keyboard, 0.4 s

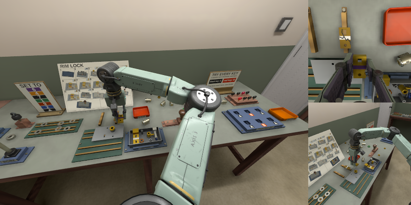R -179 422 422, 0 100 1, 99 0 16, 27. Base. Camera 490, 0 61 79, 100 0 0

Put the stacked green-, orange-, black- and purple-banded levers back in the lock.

> d56 s62 x12
